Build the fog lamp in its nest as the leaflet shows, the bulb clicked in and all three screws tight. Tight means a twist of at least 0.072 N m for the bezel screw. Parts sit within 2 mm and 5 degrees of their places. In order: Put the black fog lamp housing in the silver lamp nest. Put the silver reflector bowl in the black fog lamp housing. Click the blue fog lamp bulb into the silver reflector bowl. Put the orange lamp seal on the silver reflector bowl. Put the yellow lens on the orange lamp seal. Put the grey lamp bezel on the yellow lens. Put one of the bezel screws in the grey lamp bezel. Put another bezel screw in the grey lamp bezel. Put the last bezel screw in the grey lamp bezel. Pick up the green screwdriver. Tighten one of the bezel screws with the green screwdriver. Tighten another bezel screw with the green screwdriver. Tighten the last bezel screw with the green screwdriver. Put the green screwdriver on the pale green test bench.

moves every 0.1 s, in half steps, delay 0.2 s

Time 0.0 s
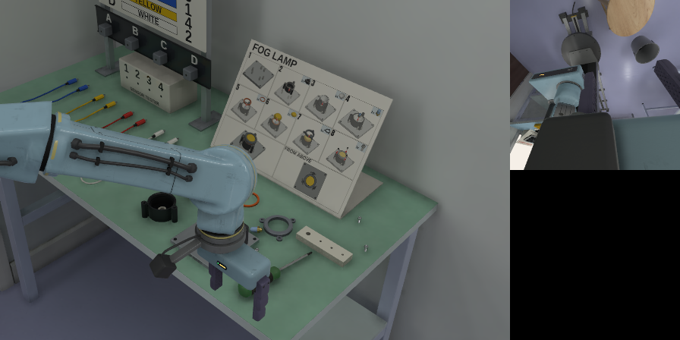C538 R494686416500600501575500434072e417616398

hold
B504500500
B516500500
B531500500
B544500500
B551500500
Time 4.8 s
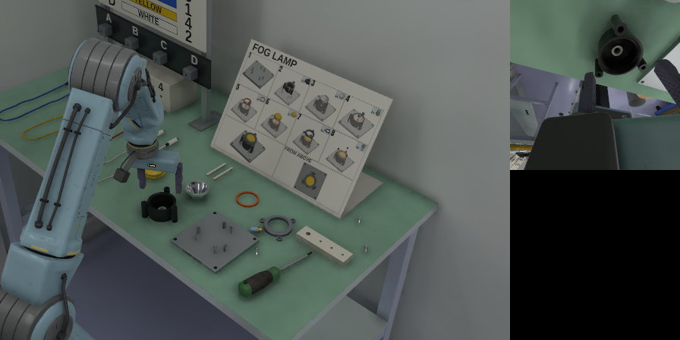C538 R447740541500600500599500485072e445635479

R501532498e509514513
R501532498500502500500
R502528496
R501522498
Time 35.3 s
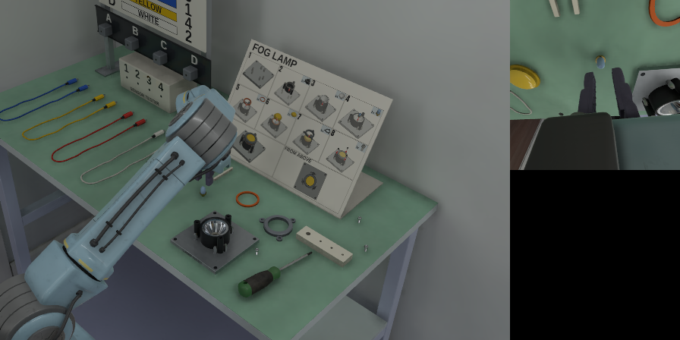C538 R477746557501600503582500443021e483663481

hold
hold
R500504500
R500510500
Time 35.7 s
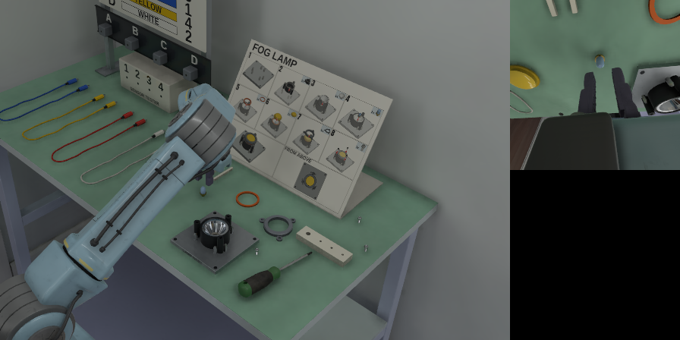C538 R477746557500600500581500442021e483663482

R498516499
R497522501
R498524499
R501520498
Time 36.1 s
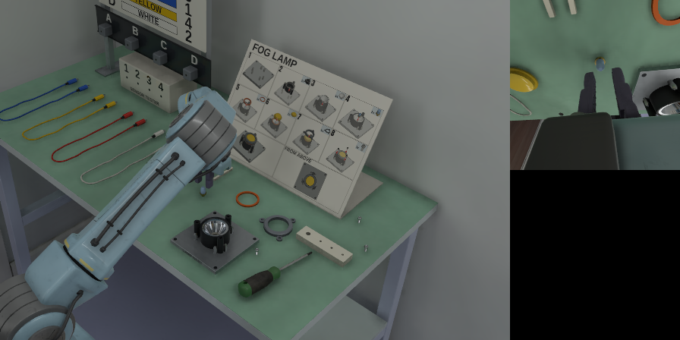C538 R477748557501600500581500442021e483664482

R504512497
hold
R503502499
hold
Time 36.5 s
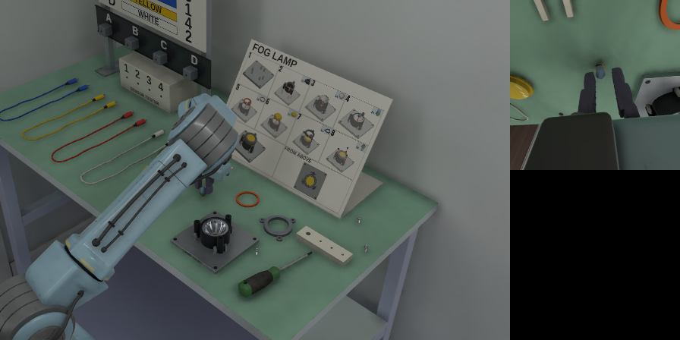C538 R477752556500600500581500442021e484666483

hold
R500500500500500500484
hold
hold
hold
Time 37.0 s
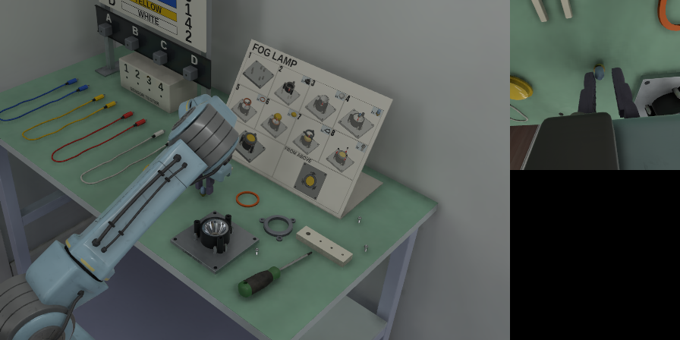C538 R477752556501600500581500442019e484666483

hold
hold
hold
R500494500
R501486498
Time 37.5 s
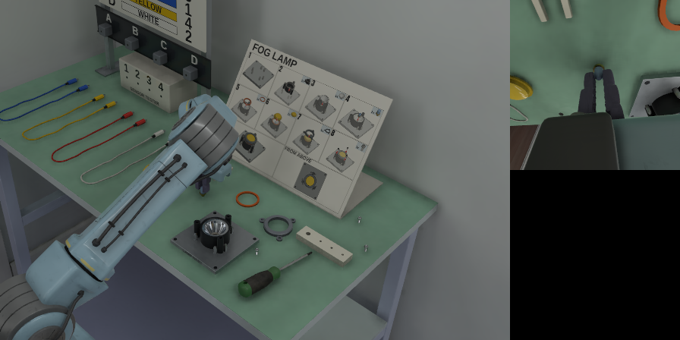C538 R477752556501600500581500442010e484666483

R504472487
R509460469500502500500
R513454442498504499500
R520452414498506499500e511442423
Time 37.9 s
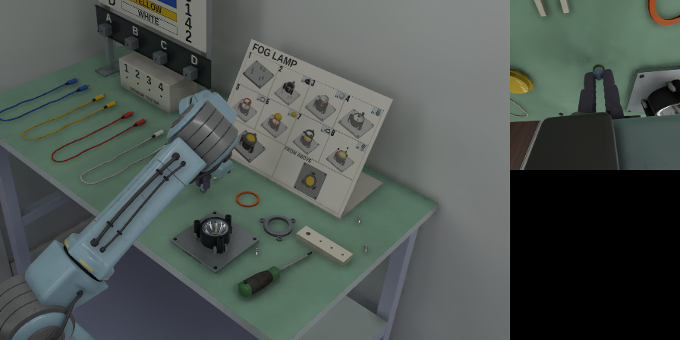C538 R478748554501600500581500442010e484664481

R525456394498508499500e513440406
R528466387498510499500
R525480394498508499500
R520496409498506499500
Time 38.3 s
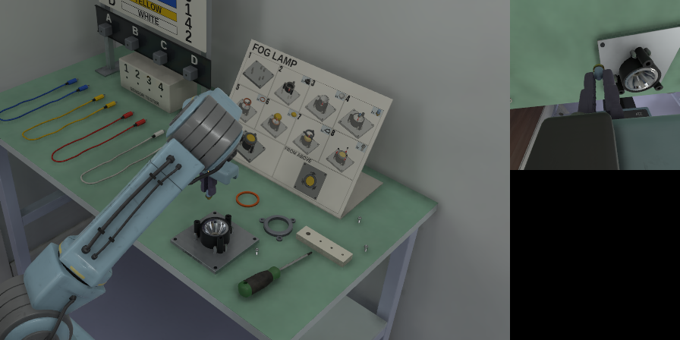C538 R483738535502600499578498437010e486651465

R515514438498504499500
R508528466498504499500
R503530486
R502524496e514512503
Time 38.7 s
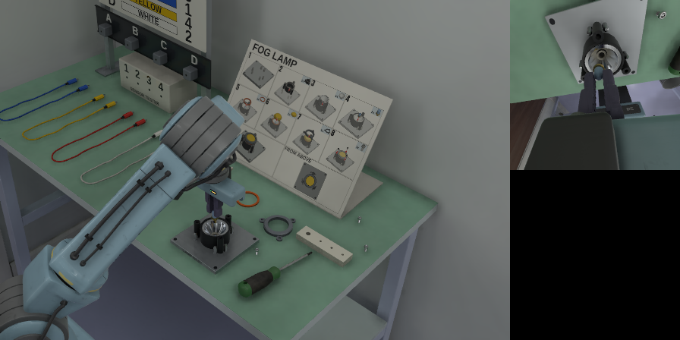C538 R487738518503600499575497434010e485643450

R501514498
hold
hold
hold
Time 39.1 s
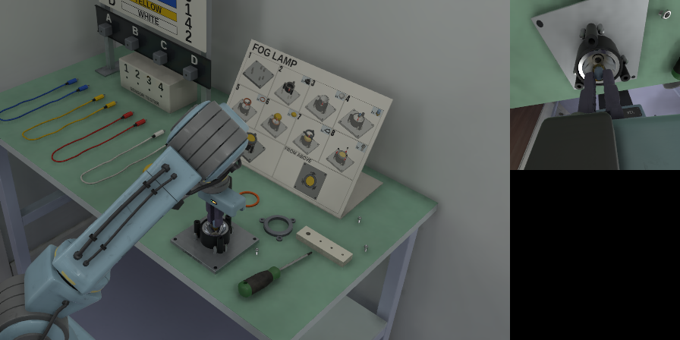C538 R487743516503600498575497433010e488645451

R500506500
R500512500
R500518500
R500520500
R500514500
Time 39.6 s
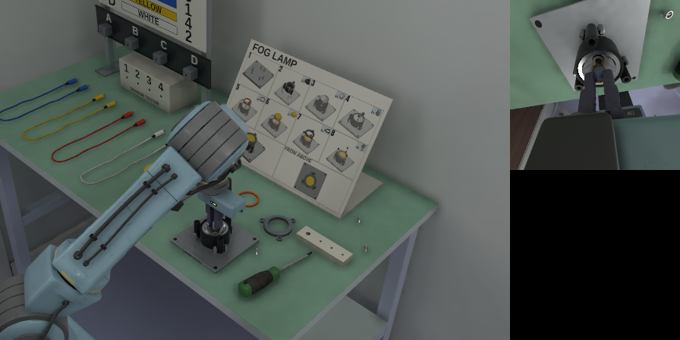C538 R487744516503600498575497434010e488646451

R500506500502500501500
R500502500
hold
hold
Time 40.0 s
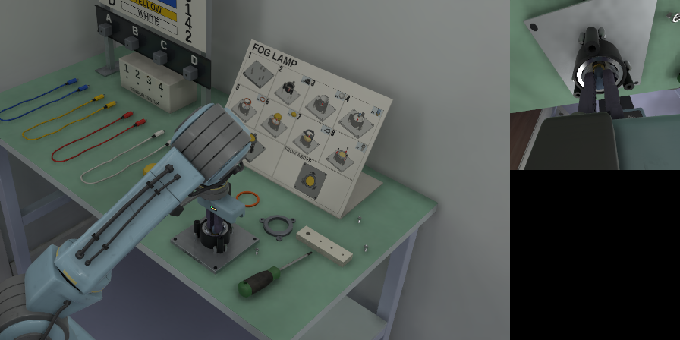C538 R487747516503600499575497434010e489647452

R500502500
R500504500
R500508500
R500508500
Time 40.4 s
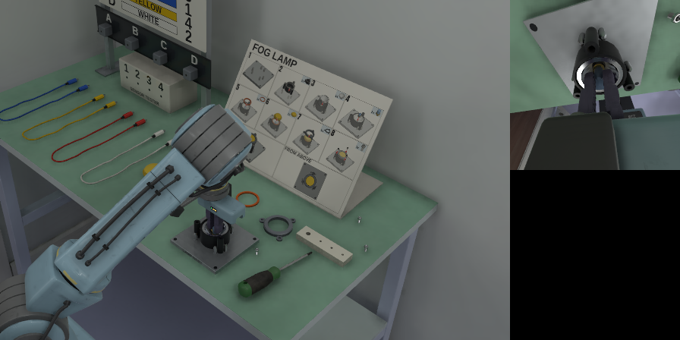C538 R487748516502600499575497433010e489647452

R500508500
R500508500
hold
hold
